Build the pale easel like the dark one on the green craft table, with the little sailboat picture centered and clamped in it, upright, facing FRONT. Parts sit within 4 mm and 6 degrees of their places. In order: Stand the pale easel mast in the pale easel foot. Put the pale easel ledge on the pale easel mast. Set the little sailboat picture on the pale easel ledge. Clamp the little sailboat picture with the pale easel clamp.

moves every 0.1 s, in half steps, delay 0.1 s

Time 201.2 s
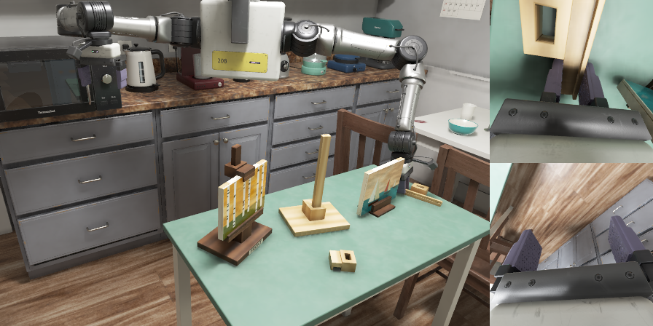C525 R406563514500600500401500513094e363527582 L650654546516598486435500424024e653543597

L499426531503514500500
L495420514506530501500
L491418502507538502500
L488418497507538502500
L484418495506538501500e499470541
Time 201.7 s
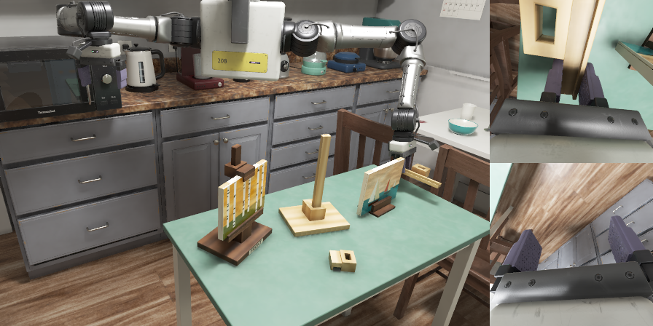C525 R406563514500600500401500513094e363527582 L648633549511599488417502444024e655531610

L478420492506540501500e498478540
L474422490504540502500
L472426487504540502500
L468426482504538502500
L461428480504538502500
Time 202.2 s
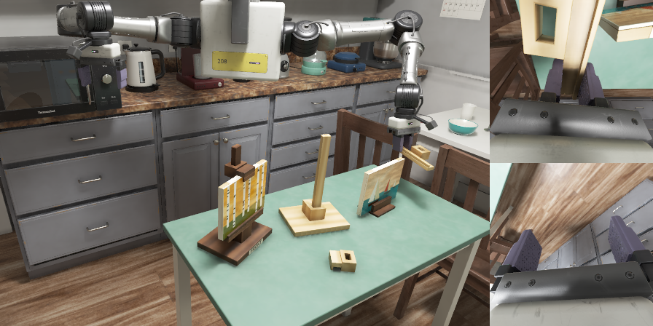C525 R406563514500600500401500513094e363527582 L642615545506599488404503474024e654525618

L457432478504540502500
L456436476504540502500
L452438471502540503500
L448440469500538503500
L444444467500538503500
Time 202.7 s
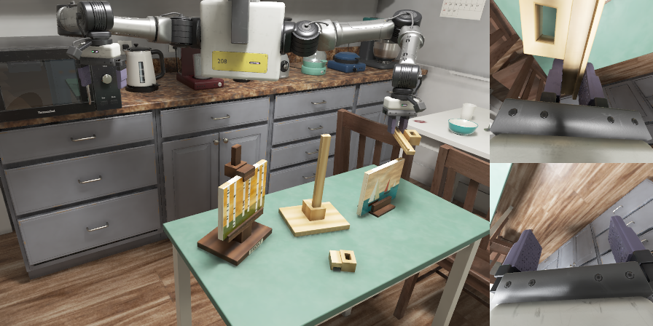C525 R406563514500600500401500513094e363527582 L629598539500599490400501509024e654525617

L443448466501540502500
L440452463501540502500
L439456461500538503500
L438460462498538504500
L436462461498540504500
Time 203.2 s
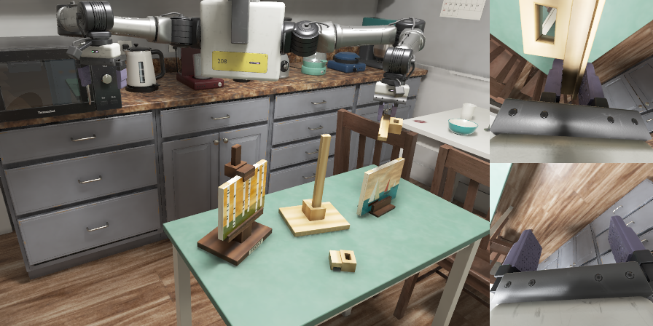C525 R406563514500600500401500513094e363527582 L614585529494599491410499544024e654531605

L435466459498540504500
L434468458498538504500
L434472458498538504500
L431476457498540504500e481528421
L430480456495540504500
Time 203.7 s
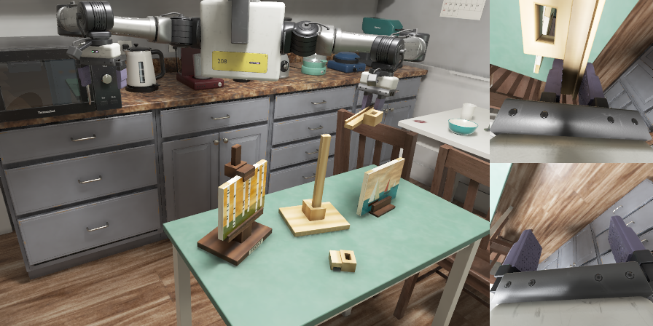C525 R406563514500600500401500513094e363527582 L595577517488599493434497575024e651540586

L429482454495538504500
L430488456495538504500
L429492454495538504500
L432504454494538505500
L437518458494538505500
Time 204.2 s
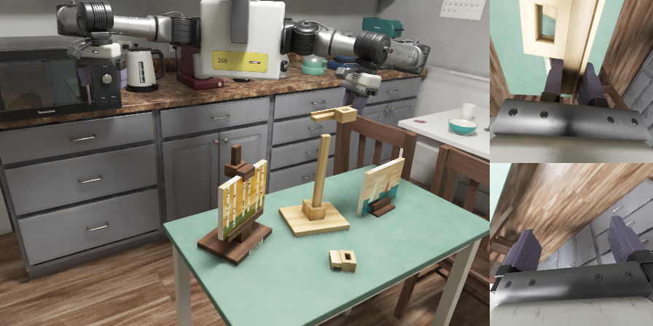C525 R406563514500600500401500513094e363527582 L578575506482598494461499592024e642546566

L456540473495528504500
L477552487497516502500
L495540496
hold
hold
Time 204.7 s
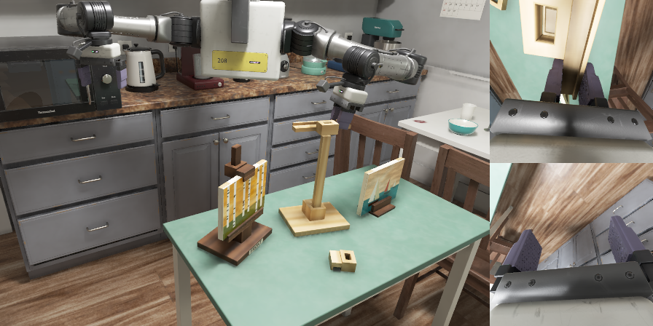C525 R406563514500600500401500513094e363527582 L572584502480598494474500597024e639551562

hold
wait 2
L498502501
L498504501500498500500
L498508501
L498512501
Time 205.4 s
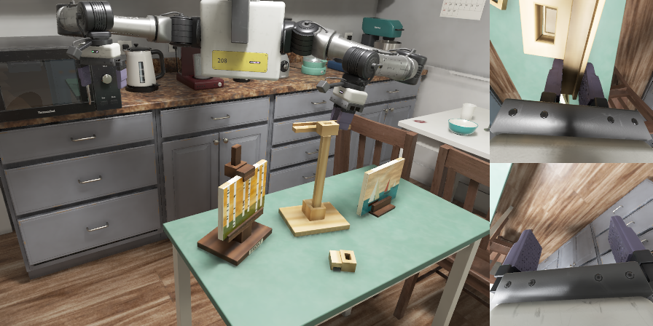C525 R406563514500600500401500513094e363527582 L572584502480598494473500596024e639551562

L500516500
L500522500
L500546500e500508503
L500572500e503512508
L500584500e499522506
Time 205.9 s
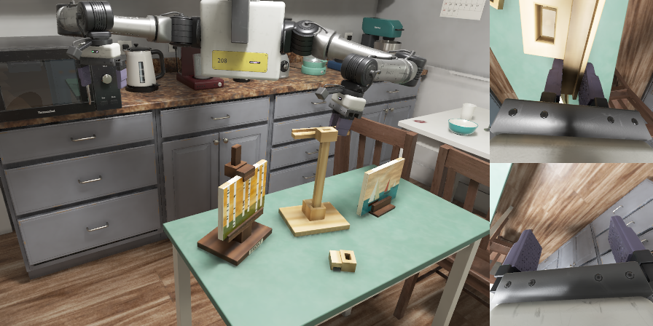C525 R406563514500600500401500513094e363527582 L572594502480598494473500596024e639553563

L500586500
L500584500
L500586500
L500586500
L500586500
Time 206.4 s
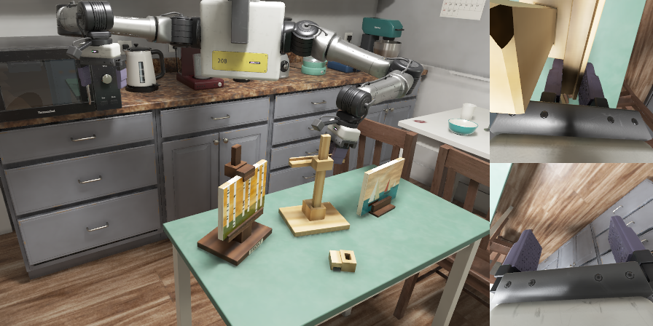C525 R406563514500600500401500513094e363527582 L572615502480598494473500596024e637561563

L500584500
L500584500
L500580500
L500574500
L502552499
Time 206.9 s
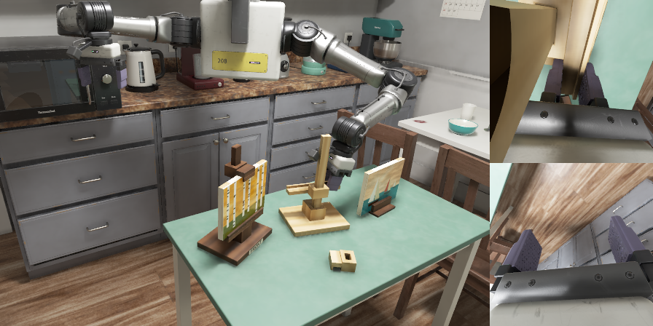C525 R406563514500600500401500513094e363527582 L572637502480598494473500596024e634570563

L502530499
hold
L500502500
hold
hold
L500500500500500500500
R498500501 L498500501
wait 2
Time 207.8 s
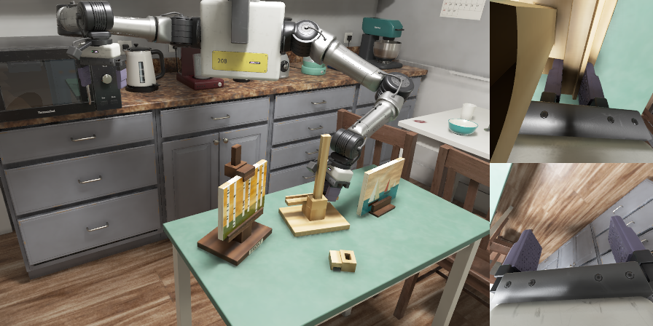C525 R406563514500600500401500513094e363527582 L572643502480598494474500596024e633572563

L500500500
hold
hold
hold
L500500500500500500517
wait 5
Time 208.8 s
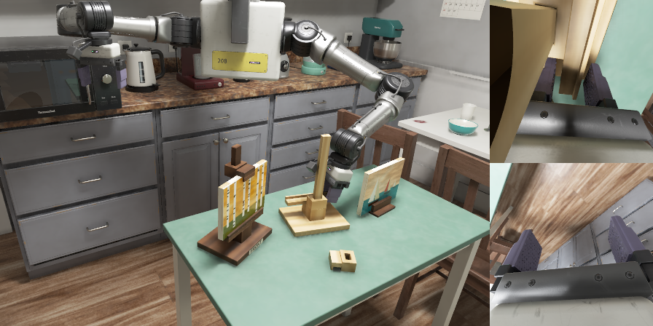C525 R406563514500600500401500513094e363527582 L572643502480598494474500596041e633572563

L501494502
L507466502
L515440509502500496500
R501500502 L516434533507494489500
L514440560514488482497
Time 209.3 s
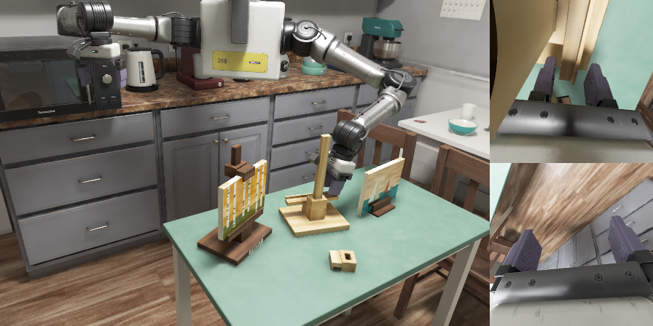C525 R406563514500600500401500513094e363527583 L574633505483598496472500596041e636567565

L522442577519484475500
L536440576521482471500
L556438563519482470500
L570440544518482468500
L581444516517482466500
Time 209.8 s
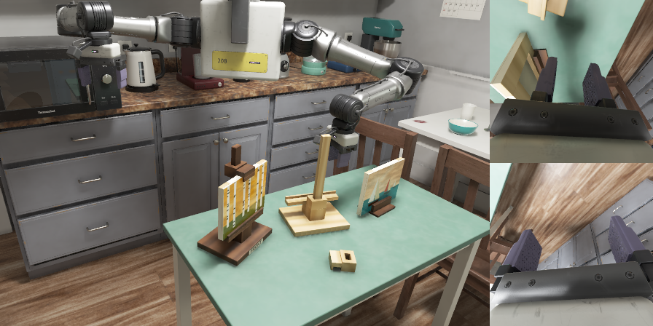C525 R406563514500600500401500513094e363527583 L587616523510599512455494589038e642558570

L585454485517482466500
L579470451514482466500
L564490430514482466500
L545510424512486470500
L531522433510488474500
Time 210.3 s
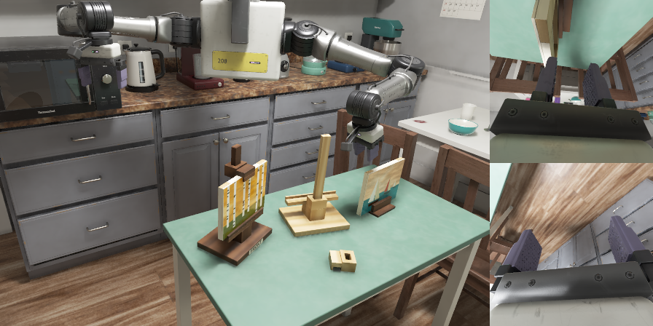C525 R406563514500600500401500513094e363527583 L604612509534590527441498581038e638558563

L516516459505494484500
hold
hold
L500502500
hold
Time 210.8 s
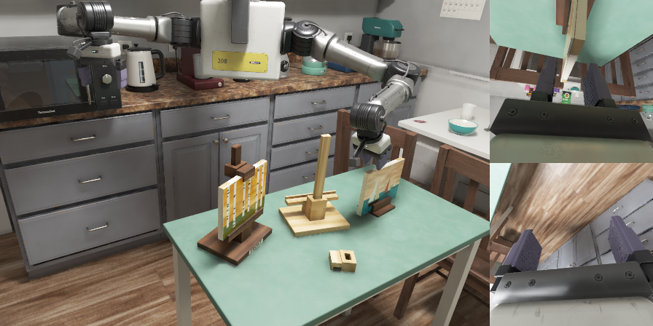C525 R406563514500600500401500513094e363527583 L605613506537588529440500580038e634560559

hold
L499502498
hold
L499502498
Le502492499
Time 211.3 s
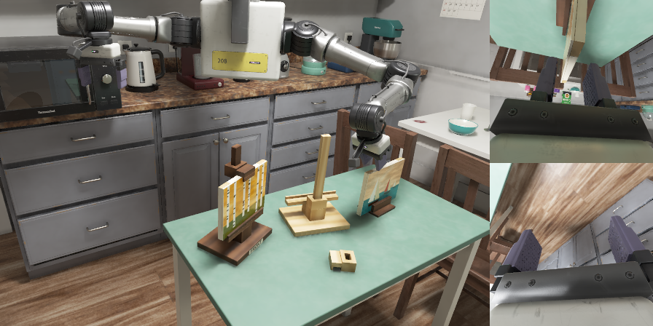C525 R406563514500600500401500513094e363527583 L605613505538588529440500580038e634560558

hold
hold
L500514500
L498536501
L500548503
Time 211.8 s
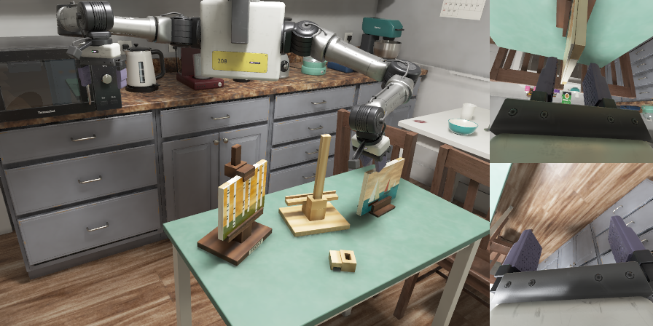C525 R406563514500600500401500513094e363527583 L605618505538588529440500580038e634560558

L500546500498498501471
L500536500
L499522498
L500510500
hold
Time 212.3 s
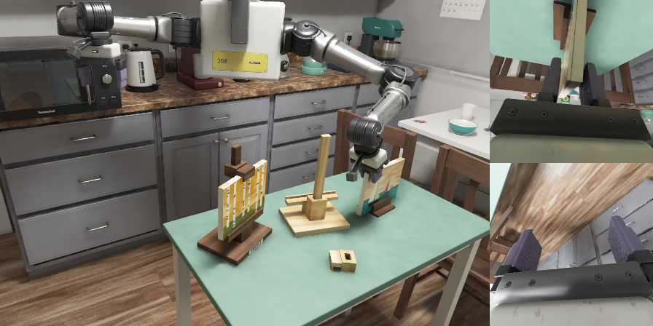C525 R406563514500600500401500513094e363527583 L605625505537588529439500579020e632564558

hold
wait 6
L501500502
hold
hold
hold
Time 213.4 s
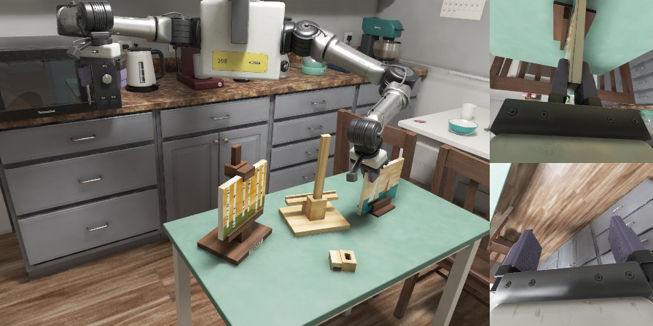C525 R406563514500600500401500513094e363527583 L605625506537589529439500579013e633564558

L500468500
L500438500
L500430500494492499500
L500446503492484499500
L495464506488476501500
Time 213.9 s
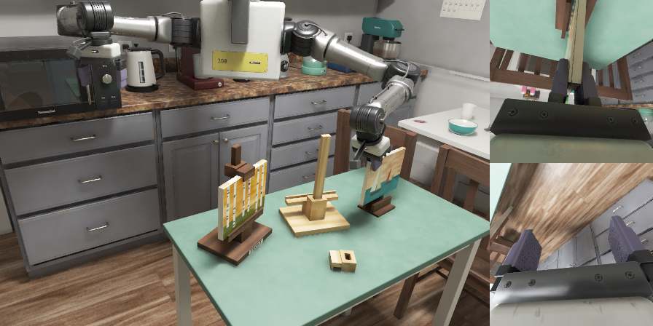C525 R406563514500600500401500513094e363527583 L605613506535589527435503576013e635559559

L493474508484468502500
L495480506483464501500
L493482508484464502500
L492482506485464504500
L491482507487464503500
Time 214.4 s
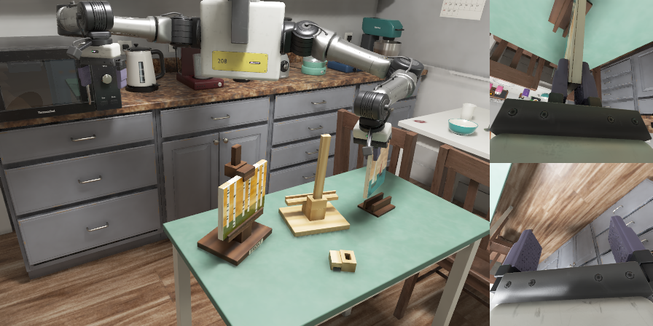C525 R406563514500600500401500513094e363527583 L603607508525594523415510551013e639557564

L491482507487464503500
L491482507487464503500
L491482507488464504500
L488484507488462504500
L486484505488462504500
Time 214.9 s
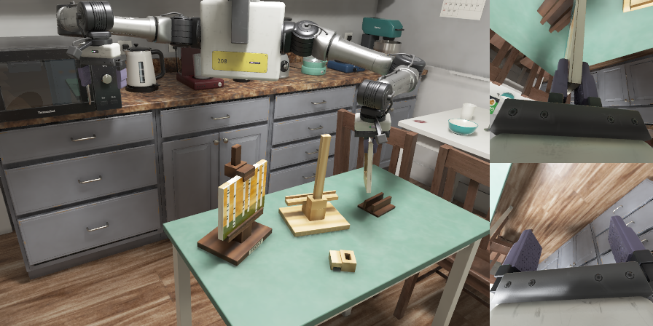C525 R406563514500600500401500513094e363527583 L600603510515597519402512518013e641555567

L486484505491462505500e510488513
L485484507492464506500e509488511
L485484507492462506500e509488511
L484486505492462506500
L484486505493462508500
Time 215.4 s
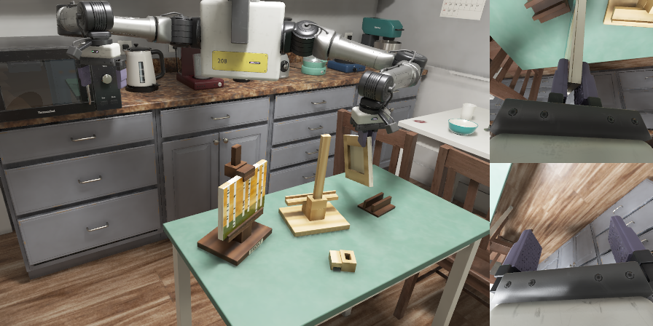C525 R406563514500600500401500513094e363527583 L596599511504599514402507483013e643552570

L482486504495462506500
L481486505495462506500
L481488505496462508500
L481488505496462508500
L480490503497462510500
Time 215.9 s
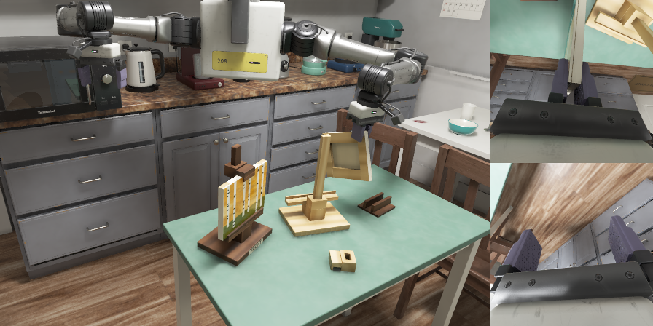C525 R406563514500600500401500513094e363527583 L591595512493599508415498447013e645551573

L478490502497462510500
L478490502500462510500
L478490502500464510500
L477494500500462510500
L477496500500462510500
